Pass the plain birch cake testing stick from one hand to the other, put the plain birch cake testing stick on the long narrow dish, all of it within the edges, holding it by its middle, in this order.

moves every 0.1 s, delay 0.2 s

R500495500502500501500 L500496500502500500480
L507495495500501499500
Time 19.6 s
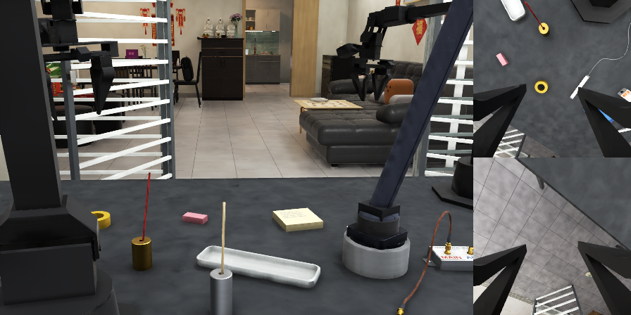C514 R592538563501600499419500441066 L435528426500600499419500441066

L518495486498502498500
L533495474494504496500
L548494463491506494500
L557494456488507493500
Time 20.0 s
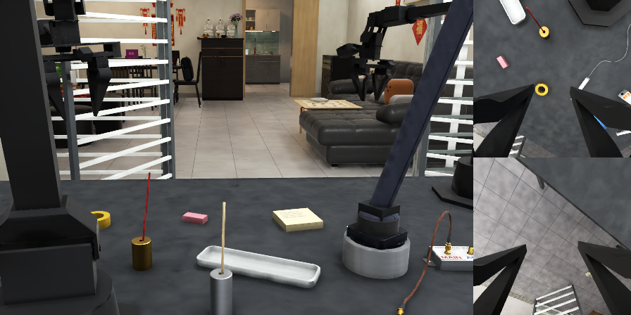C514 R592538563501600499419500441066 L439529423502600495418499442046

L562496453487508492500
L563497453486508492500
L563498454486508491500
L563497455486509491500
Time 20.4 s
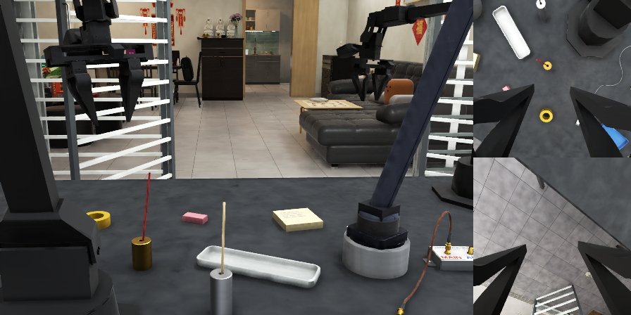C514 R592538563501600499419500441066 L454529412508598482415497447046

L563497455486509490500
L562499454485509490500
L562503454484508491500
L557509456485508492500
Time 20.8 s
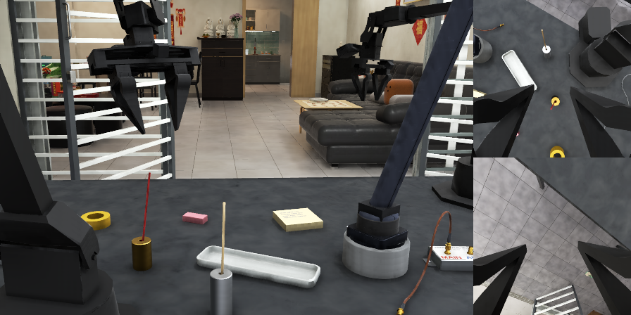C514 R592538563501600499419500441066 L475530398515591463411497455046

L551517458487507493500
L539524466490505494500
R499494500 L527526474
L515523483
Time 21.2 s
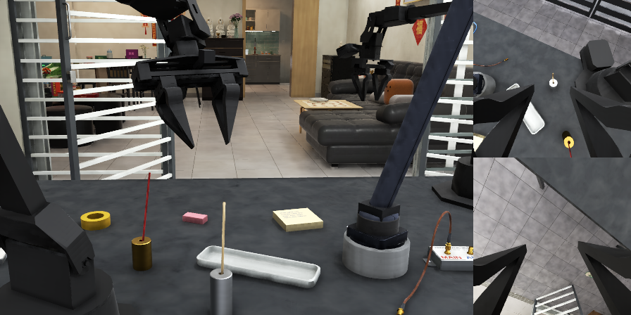C514 R592538563501600499419500441066 L491534385519584449407498462046

L508517490
hold
L503505498
hold
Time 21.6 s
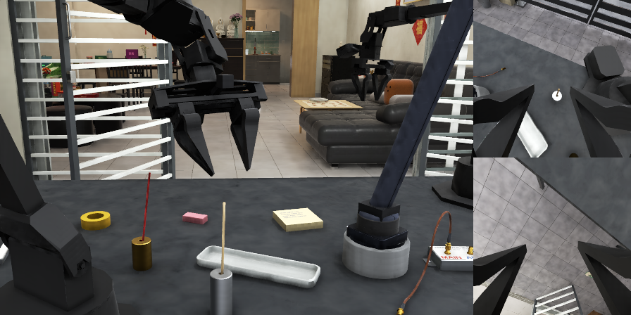C514 R592538563501600499419500441066 L494539381520582447407499463046

hold
L501502499499500500478
L497509501499502500500
L492517502499503501500
L491528499499505502500
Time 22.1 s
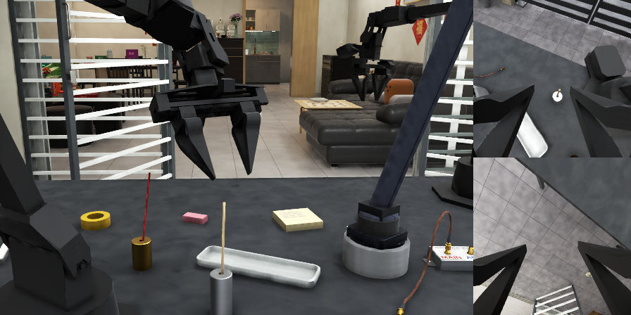C514 R592538563501600499419500441066 L495540381520582447407498463045

L493535493499505503500
L497534489499505502500
L501527488499505502500
L502518490
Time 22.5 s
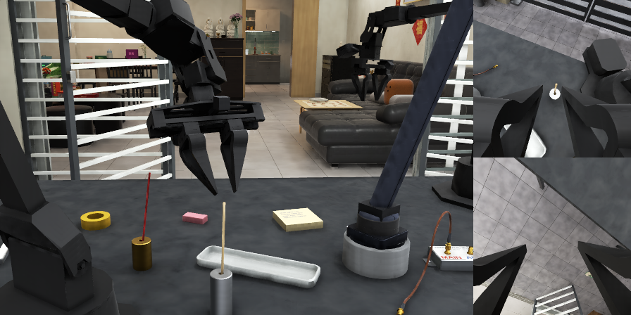C514 R592538563501600499419500441066 L492548381515582445405496468024

L502511494
hold
hold
hold
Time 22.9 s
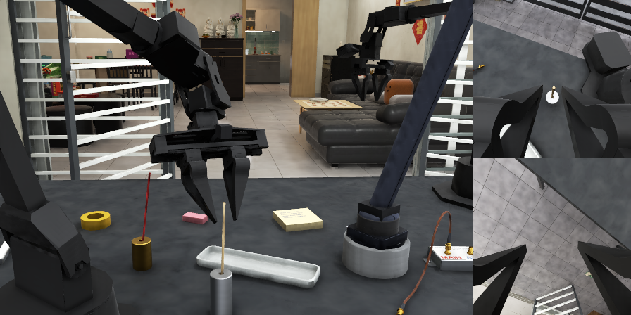C514 R592538563501600499419500441066 L493553378513582444404495471024

L500501499
R500494501501500501480 L500501499500501500476
hold
hold
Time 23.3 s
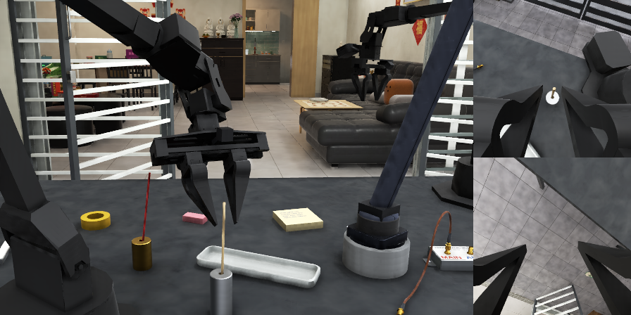C514 R592538563501600499419500441066 L493554378512582444404495471024

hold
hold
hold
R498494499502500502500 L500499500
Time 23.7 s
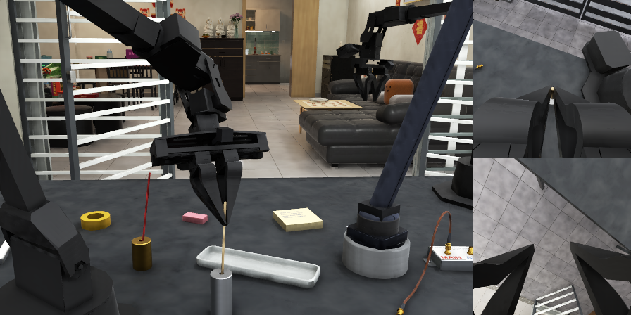C514 R592538563501600499419500441046 L493554378512582444404495471002

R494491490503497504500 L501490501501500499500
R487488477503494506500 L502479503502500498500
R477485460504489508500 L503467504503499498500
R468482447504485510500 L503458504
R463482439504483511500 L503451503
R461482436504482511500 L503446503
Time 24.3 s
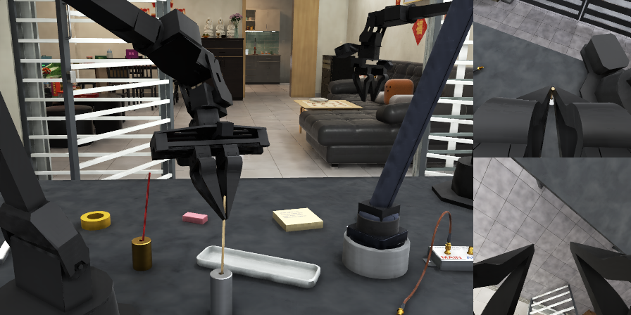C514 R588537556498600500423498436046 L493549378512582444404494471003

R461481434503482511500 L505445512503500494500
R461480433503481511500 L508448524502501490500
R461480434503481512500 L510461539503501485500
R461480434503481512500 L512477550502502481500
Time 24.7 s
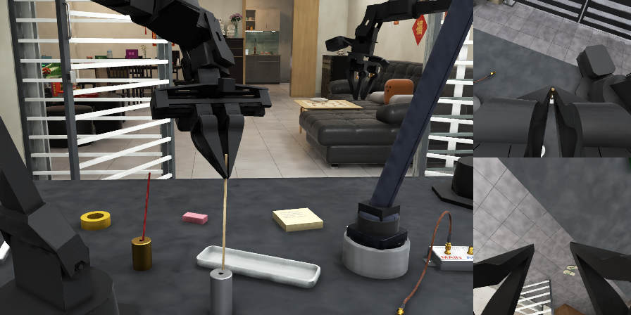C514 R576534538489599500436493423046 L494536380513582445404496471002

R460480435502481512500 L514492557503502478500
R458480435502481512500 L515499561503502477500
R456479436502481512500 L515502563504501476500
R456482436502481512500 L515503564503501476500
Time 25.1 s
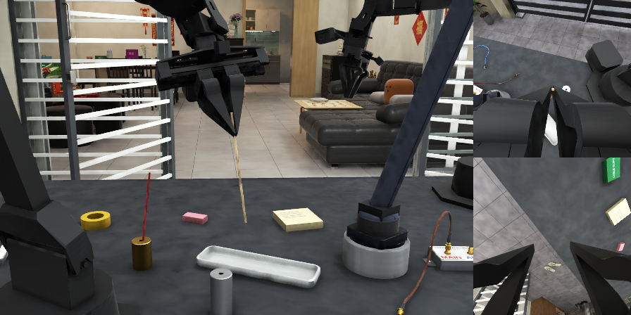C514 R566531521482598499451490413046 L497529391525580446404512474002

R456485436502481511500 L514502563503501476500
R457486435502481511500 L513502563503501477500
R457485435502482510500 L512501563503502477500
R457484435502482510500 L511501562503502477500
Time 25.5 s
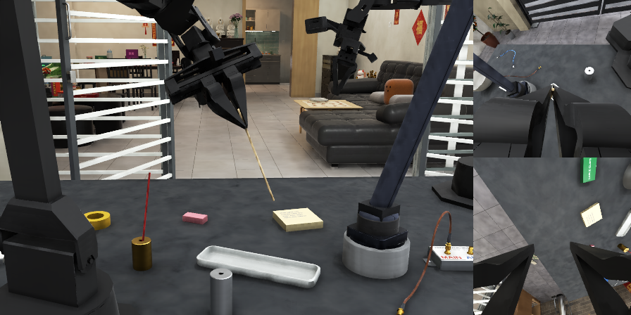C514 R553527502472596496470487405046 L501530410543573446410536477002

R458484434501481510500 L511501562503503476500
R459485433501481511500 L510502561503503476500
R458486433501481511500 L510502559503502478500
R457489435501482510500 L508502554503502480500
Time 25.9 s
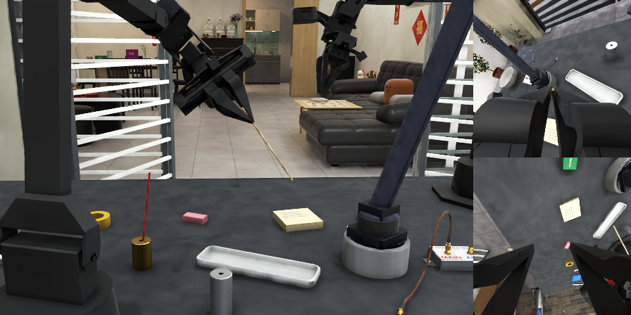C514 R540524480464593491493487401046 L505531430559561447422559481002

R458498442501485509500 L507501544503501483500
R461509451501488507500 L506499533503501486500
R468516465 L504497522
R476517477500496504500 L503495514502501494500
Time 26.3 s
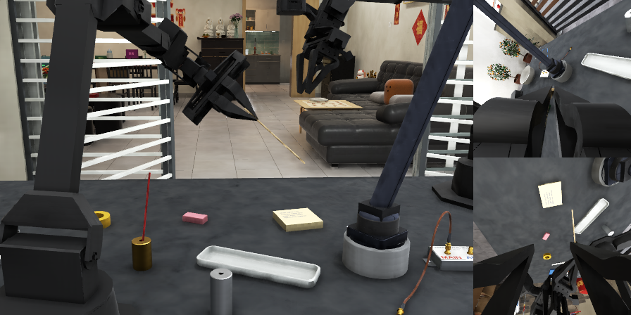C514 R529522464459590486510489401046 L508533444568550446433573484002

R484511488
R490504493
R494499496
hold
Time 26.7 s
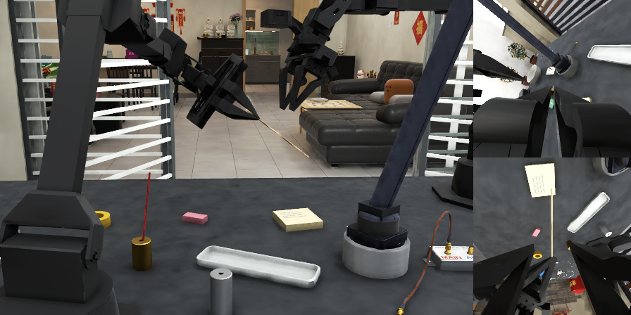C514 R521529455458589484516490402046 L509534450571546446439577484002

hold
hold
R498510499498501500478
R498523498497503498500
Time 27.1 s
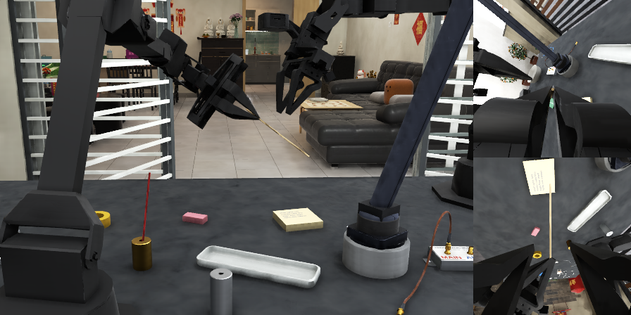C514 R520530454457589484516490402046 L509534450571545446439578484002

R497531498497504496500
R495528498497504496500
R494519498
R495511499498502499500
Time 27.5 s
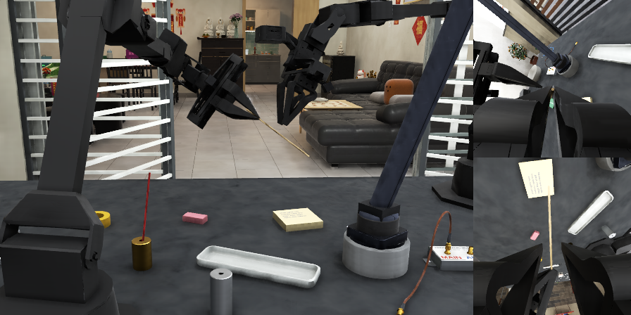C514 R520537454459590483514487402024 L509534450571545446439578484002

R497505499499502500500
R498501500
hold
R499498500
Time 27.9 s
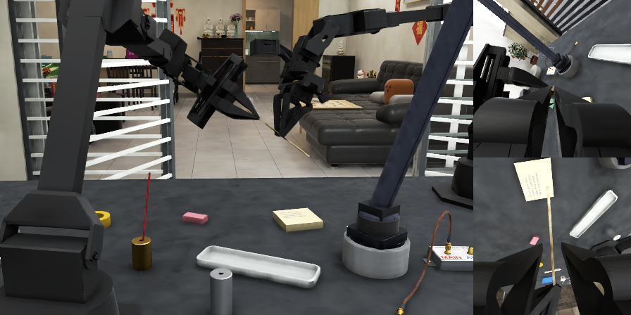C514 R519541453461590483511486402024 L509534450571545446439578485002

R499498500500500501476
hold
hold
hold
hold
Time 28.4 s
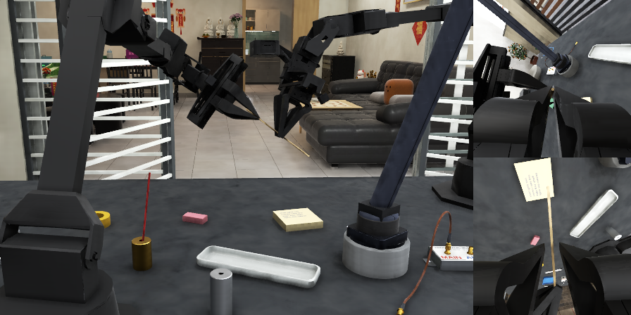C514 R519541453461590483511486402014 L509534450571545446439578485002

hold
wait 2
L500494501502500498529
hold
hold
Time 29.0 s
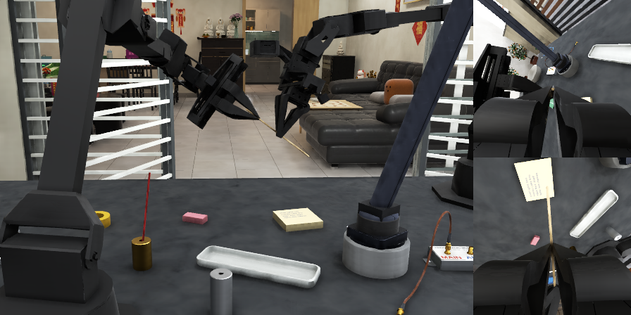C514 R519541453461590483511486402001 L509534450571545446439578484002

hold
hold
hold
L495491502
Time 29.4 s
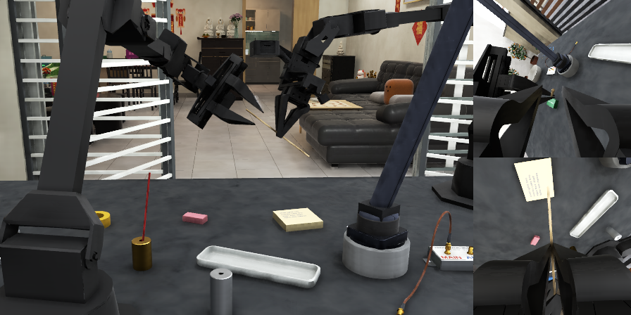C514 R519541453461590483511486402001 L509534450571545446439578485030

L486486505
R498498495498501499500 L473475504503500499500
R496500488495502497500 L459461500505500500500
R494503477491504493500 L447458492
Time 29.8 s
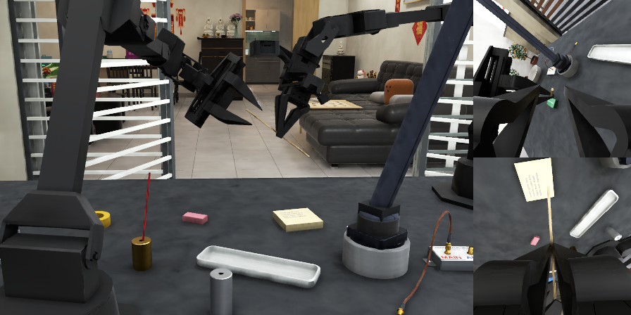C514 R519541453461590483511486402001 L507533451571545446439578485031

R491505466487506490500 L441461481505500500500
R490509458485507487500 L439466473
R489512454484508485500 L441475468504500499500
R488513452483508484500 L448480469
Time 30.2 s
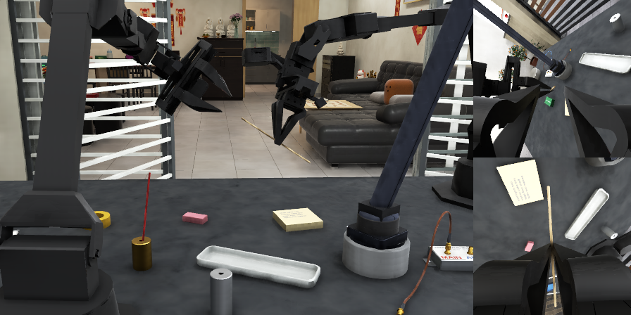C514 R517544447468592477505477403001 L492526449571545446439578485031

R488512452483508484500 L458482474
R488512452482508484500 L471484480
R488512452482508484500 L483485486
R488512452482508484500
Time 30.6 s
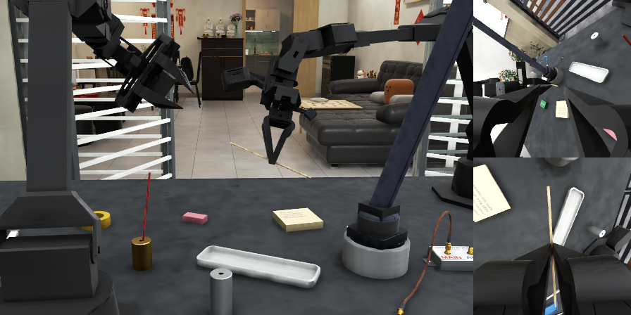C514 R514551432483591462488460409001 L475524442572544446440578484031

R488513452483508485500
R489514452483508485500
R490517454482508485500 L500487494504500500500
R491521460483507485500
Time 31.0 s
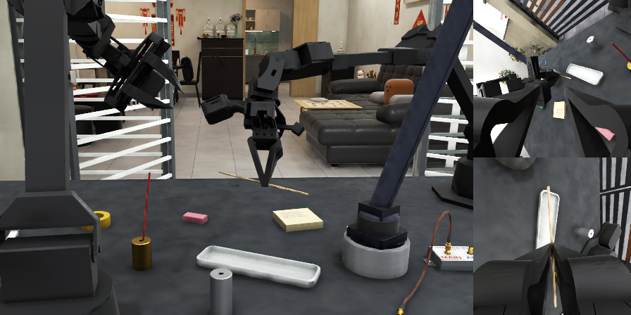C514 R510557418495585448471449419001 L474524441572544446440578484031

R491526469484507487500
R494529479488505491500
R497529488492503494500
R498522495
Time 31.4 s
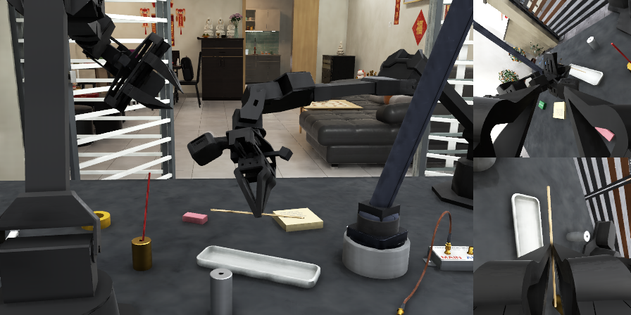C514 R508568408504576435456443430001 L474524440572544446440578484031

R498514499
R498506500
R498500500
hold
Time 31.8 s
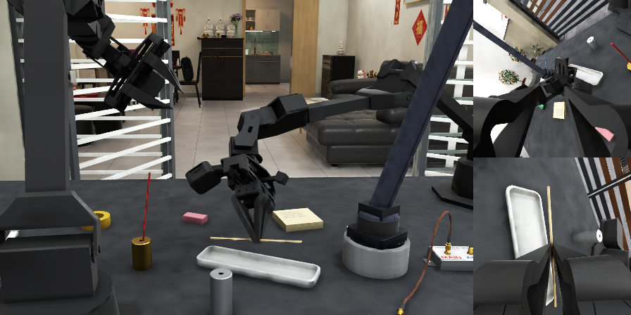C514 R508575407505574433454442433001 L474524440572544446440578484031

hold
hold
R500503499
R501510499498499500500
R501515499
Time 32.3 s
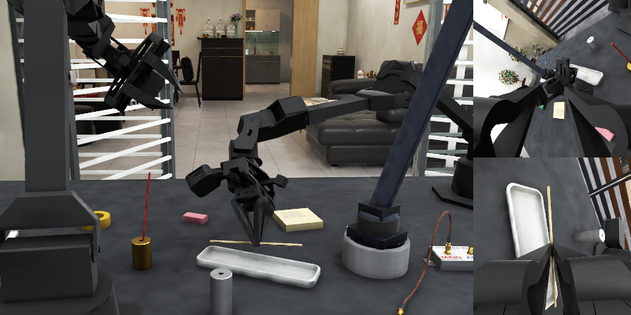C514 R508575407505574433454442433001 L474524440572544446440578484031

R501515499498499500500
R500510499
R499504500
hold
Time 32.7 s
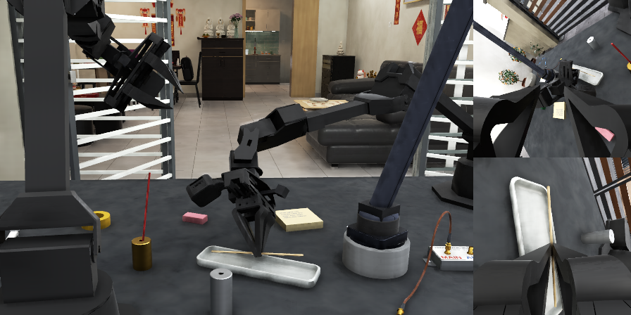C514 R509581407507573432455442433001 L474524440572544446440578484031

R498497500499500501500
hold
hold
R498495500499500501512
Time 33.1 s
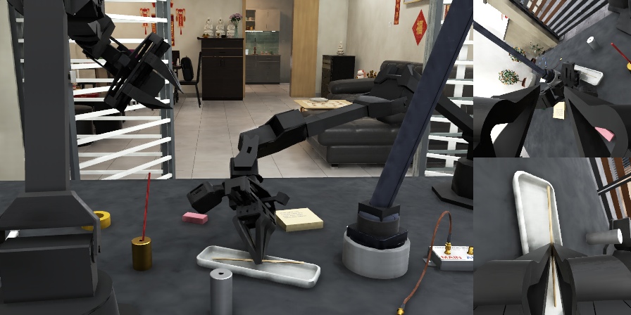C514 R509583407507573432454442433001 L474524440572544446440578484031

hold
hold
hold
R497490500
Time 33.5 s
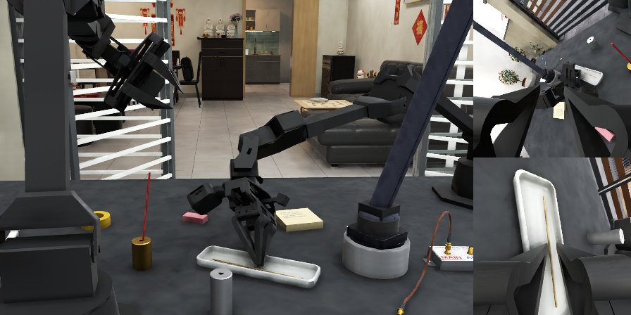C514 R509583407507573432454442433013 L474524440572544446440578484031

R496470501498500504500
R496447503498500506500
R499430509
R504415517498501506500
R510413524
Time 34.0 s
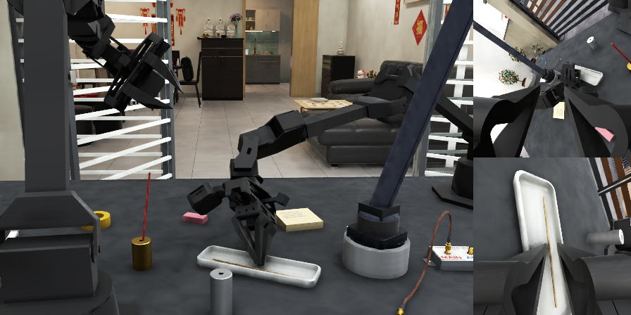C514 R509583407508573432454442432013 L474524440572544446440578484031

R515422529497500505500
R516434527
R515445522
R510455514
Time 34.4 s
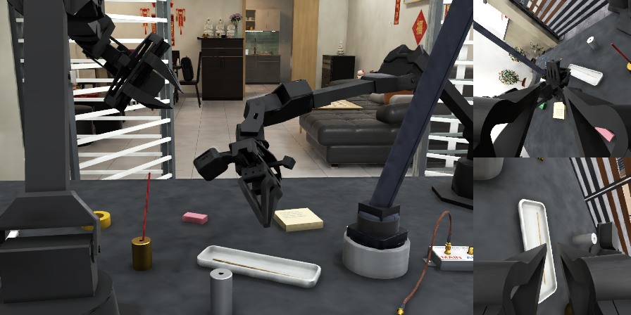C514 R513566414507573432454442433013 L474524440572544446440578484031

hold
hold
hold
hold
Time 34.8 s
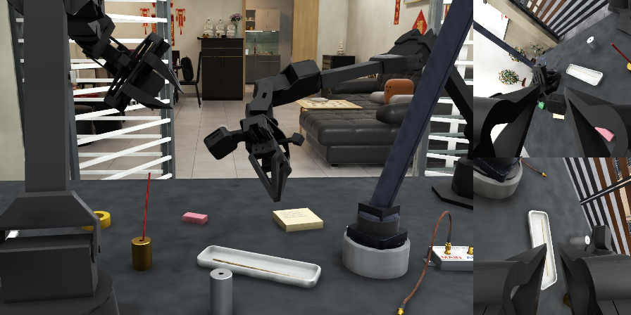C514 R516560418507573432454442433013 L474524440572544446440578484031

hold
hold
hold
hold
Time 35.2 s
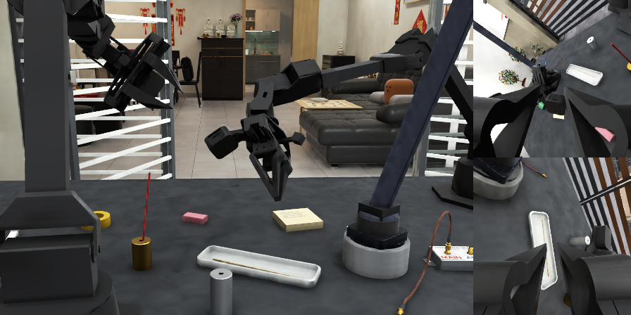C514 R516560419507573432454442433013 L474524440572544446440578484031

hold
hold
hold
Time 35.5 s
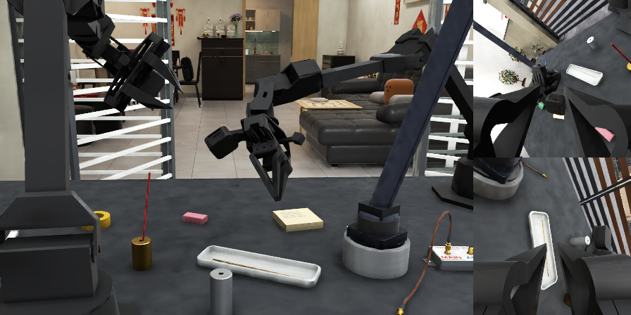C514 R516560419507573432454442433013 L474524440572544446440578484031

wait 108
R499473499
hold
hold
hold
hold
hold
hold
hold
hold
hold
hold
hold
hold
hold
hold
R499473499498500505500
done
